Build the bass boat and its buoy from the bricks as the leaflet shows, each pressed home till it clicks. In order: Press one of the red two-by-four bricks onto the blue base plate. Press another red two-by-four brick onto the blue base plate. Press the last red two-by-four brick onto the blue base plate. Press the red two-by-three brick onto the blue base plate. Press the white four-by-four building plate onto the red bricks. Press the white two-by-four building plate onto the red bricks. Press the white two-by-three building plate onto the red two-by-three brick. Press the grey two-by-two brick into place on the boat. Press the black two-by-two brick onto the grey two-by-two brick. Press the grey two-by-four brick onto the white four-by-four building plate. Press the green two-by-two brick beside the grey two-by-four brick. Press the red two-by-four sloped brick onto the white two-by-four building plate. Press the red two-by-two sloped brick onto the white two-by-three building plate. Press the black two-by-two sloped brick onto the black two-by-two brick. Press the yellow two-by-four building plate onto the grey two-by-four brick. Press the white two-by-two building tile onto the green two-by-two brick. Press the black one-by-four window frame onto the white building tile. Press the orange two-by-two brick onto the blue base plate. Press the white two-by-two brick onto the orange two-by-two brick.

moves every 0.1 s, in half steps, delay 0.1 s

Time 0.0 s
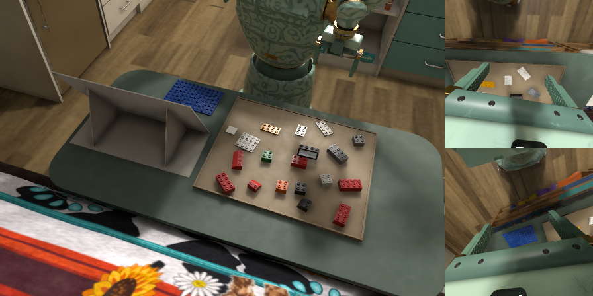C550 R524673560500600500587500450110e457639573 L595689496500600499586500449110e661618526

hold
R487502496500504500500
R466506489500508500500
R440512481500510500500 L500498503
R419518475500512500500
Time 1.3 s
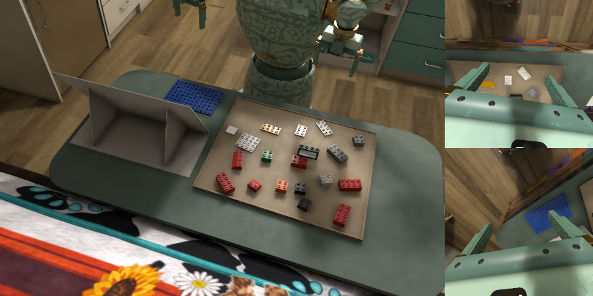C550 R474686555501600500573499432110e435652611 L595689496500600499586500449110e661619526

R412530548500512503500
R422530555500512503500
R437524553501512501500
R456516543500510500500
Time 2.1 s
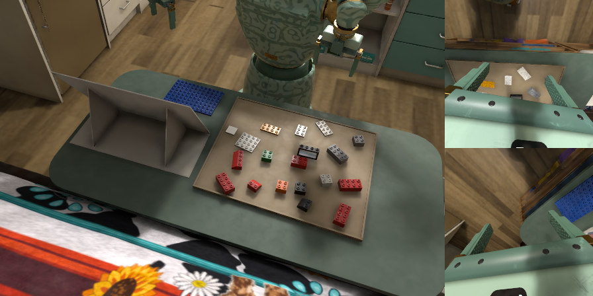C550 R454694568500600499564499423110e434660634 L596689496500600499586500449110e661618526

hold
hold
L501498499
L508498497500498500500
L517496494497496500500
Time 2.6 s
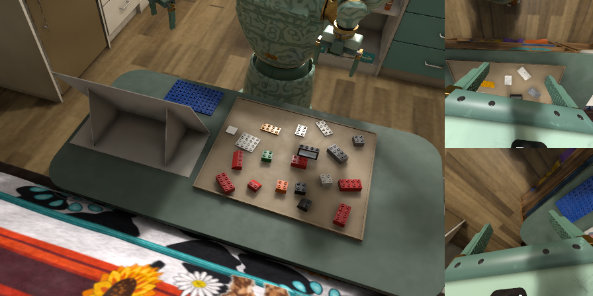C550 R454694568500600500564500423110e434660634 L596689496500600499586500449110e661619526

L528492491497492500500
L539490488497490500500
L549490486496488501500
L558492486497486503500e546534527
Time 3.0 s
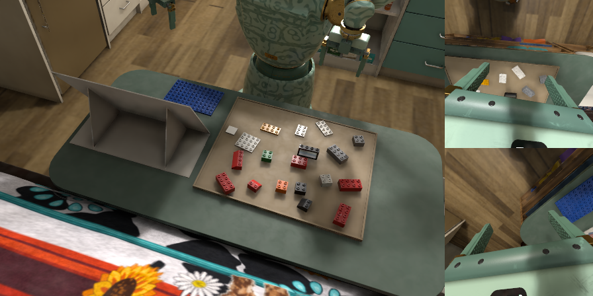C550 R454694568500600500564500423110e434660634 L603687493499600497589499455110e667622531

L562494488499486501500e549542527
L566500489499488501500e547548526
L566506492500488503500e547554526
L564512495501490504500e544560520
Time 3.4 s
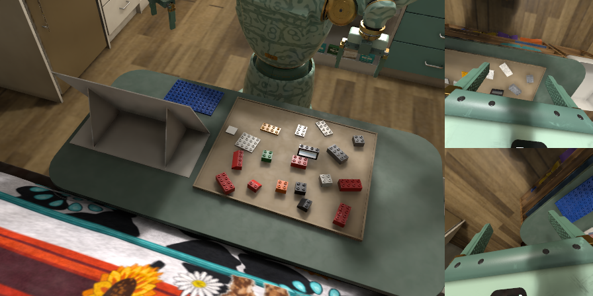C550 R454694568500600500564500423110e434660634 L616687490497600496593501464110e678633536

L558520495503494503500e538564515
L549526495504496501500e533568506
L541530495504500501500e527572498
L534530494504504501500e522570491
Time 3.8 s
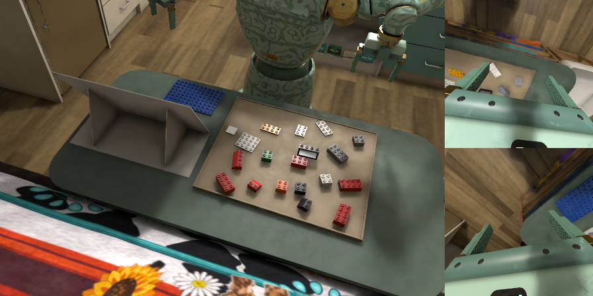C550 R454694568500600500564500423110e434660634 L628691489494600498595506468110e686648539

L525530491504506499500e515564484
L518530490503508497500e507558479
L510528487501510496500e502554474
L504522487500512494500e498544473
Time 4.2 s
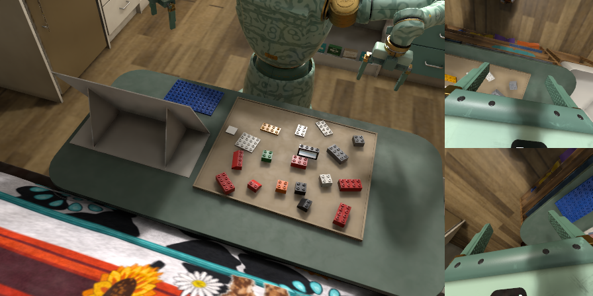C550 R454694568500600500564500423110e434660634 L633698487493600501593507464110e688661535

L501518487500512494500e495536473
L500514486500512494500e494530475
L498510484497512494500e494524477
L498508487497510494500e493518479
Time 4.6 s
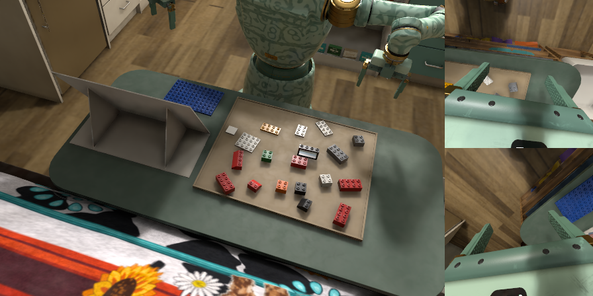C550 R454694568500600500564500423110e434660634 L633702484497600501589503455110e687667529

L498504493499506496500e496510487
L499502496
L500500497499502499500
hold
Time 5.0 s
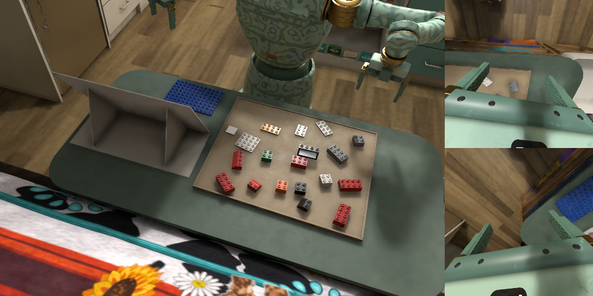C550 R454694568500600500564500423110e434660634 L633703482500600500588500452110e686669527

hold
hold
B501500500
B503501500
B506501500
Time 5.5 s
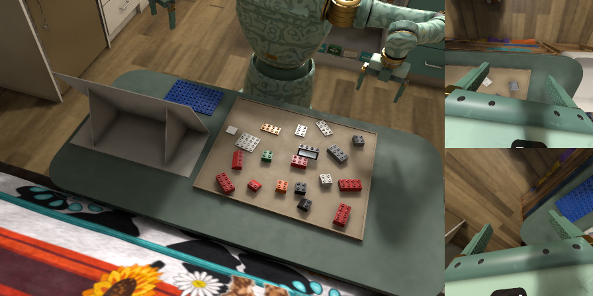C550 R454694568500600500564500423110e434660633 L633703482500600500587500451110e686669527

B509502500
B512502500
B516503500
B518504500
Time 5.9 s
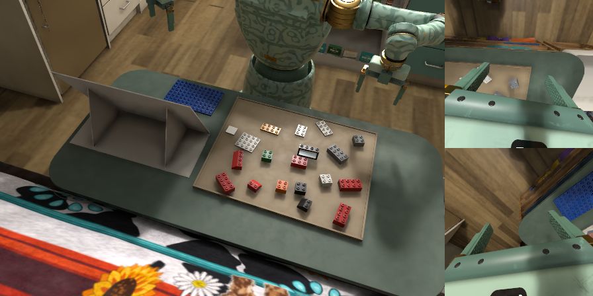C550 R452694564500600500564500423110e432660628 L632703477500600500587500451110e684669522

B520504500
B522504500
B523504500
B523504500
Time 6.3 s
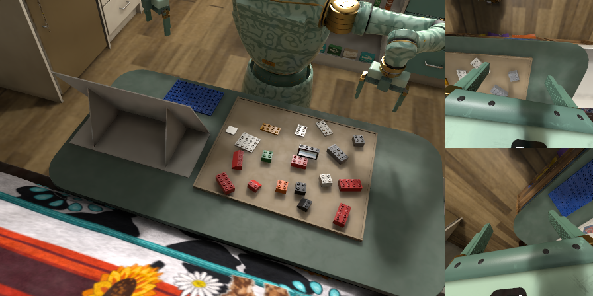C550 R449694555500600500564500423110e429660620 L628703469500600500587500451110e681669513

B524505500
B524505500
B523504500
B522504500
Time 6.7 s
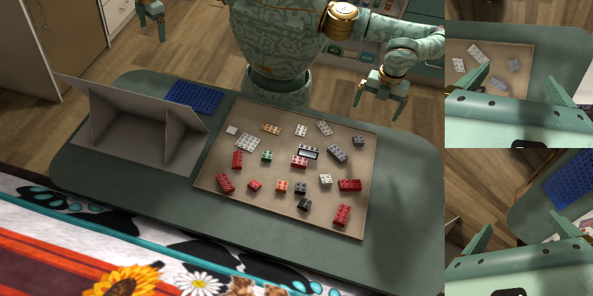C550 R446694545500600500564500423110e425660610 L625703459500600500587500451110e677669503

B521504500
B518503500
B515503500
B513503500
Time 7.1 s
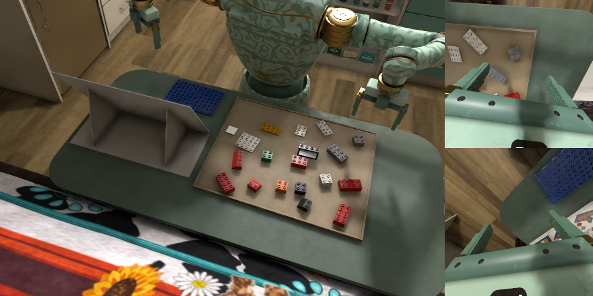C550 R443694537500600500564500423110e423660602 L622703451500600500587500451110e675669495

B511502500
B507501500
B503501500
hold
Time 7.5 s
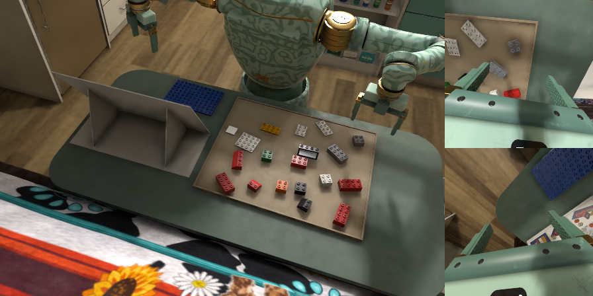C550 R441694533500600500564500423110e422660599 L621703447500600500587500451110e673669492

hold
hold
hold
hold
L493492482
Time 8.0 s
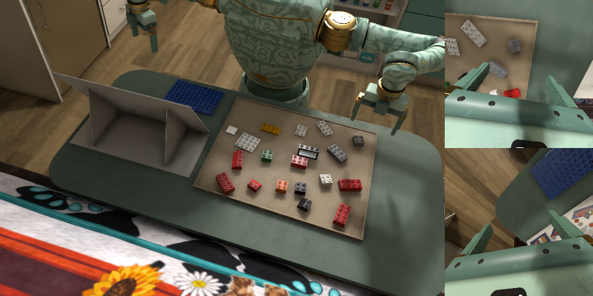C550 R442694533500600500564500423110e422660599 L621703447500600500587500451110e674669492

L482486461500500500460
L471496438500500500460
L465510424499500499460
L460520417499500499477
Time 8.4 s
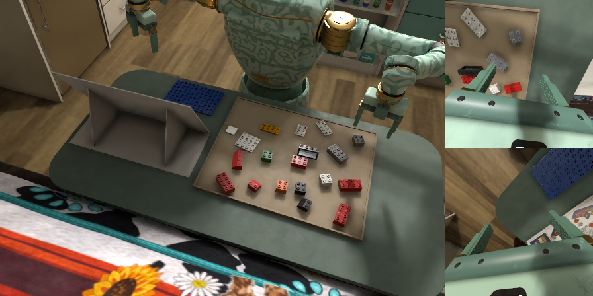C550 R442694534500600500564500423110e422660599 L616702437500600500588500452061e667670480

L460526414
L459528413
L460528414
L460528414
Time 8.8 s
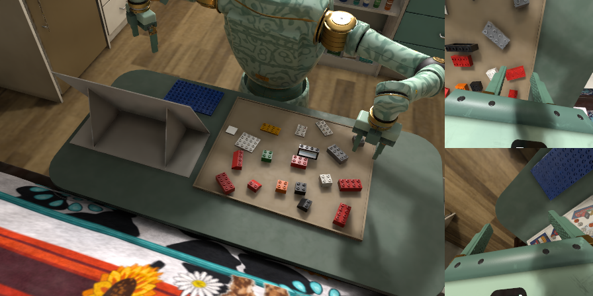C550 R442694533500600500564500423110e422660599 L608708418500600501588501452048e655674466

L462528413e435510449
L462528413494500500500e430512452
L460528414
L463532420
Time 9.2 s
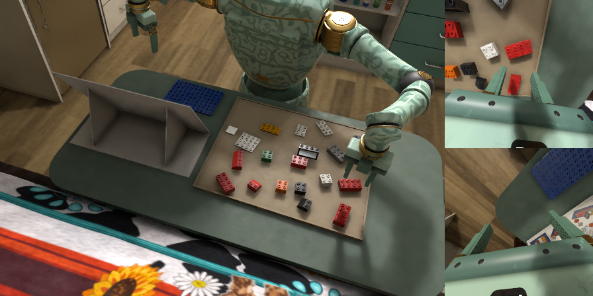C550 R442694533500600500564500423110e422660599 L599715400500600501588501452048e639677455

L466534426
L475532445
L485528466
L495516485
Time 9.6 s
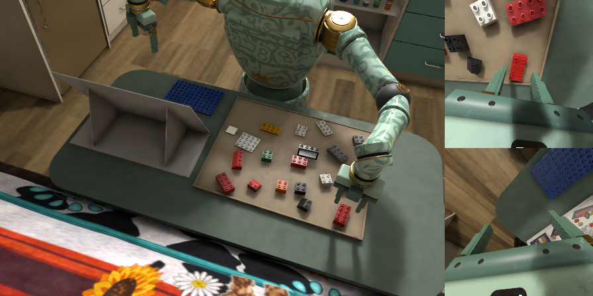C550 R442694533500600500564500423110e422660599 L593723387500600501588501452048e625680449

hold
L501498499
hold
L500500500
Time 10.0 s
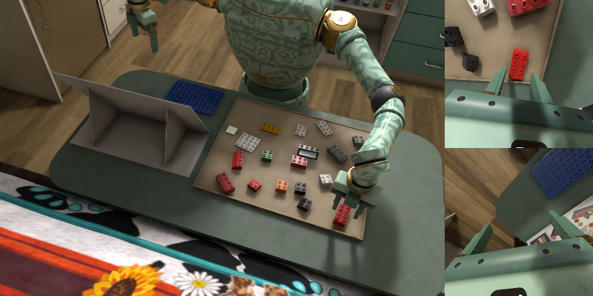C550 R442694534500600500564500423110e422660599 L593724385500600500588500452048e624680449

L501510504
L503522508
L503528508
L502530507
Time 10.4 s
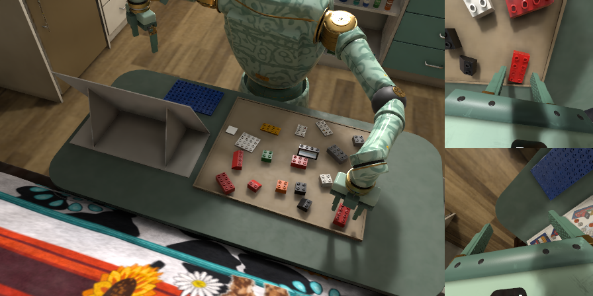C550 R442694533500600500564500423110e422660599 L593728386500600500588500452048e626682450

L501524504
L500516503
L500508500
hold
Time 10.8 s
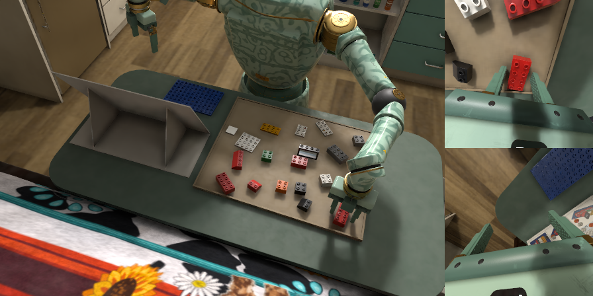C550 R442694533500600500564500423110e422660599 L593732387500600500588500452048e626684451

hold
L500498503500500500460
L500498503500500500460
L501498501500500500467
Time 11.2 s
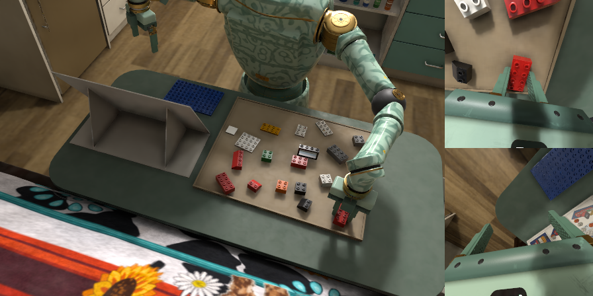C550 R442694534500600500564500423110e422660599 L593732387500600500588500452031e627684451

hold
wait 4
L499472504500508500500
L496446510500516500500
L485428530500522500500
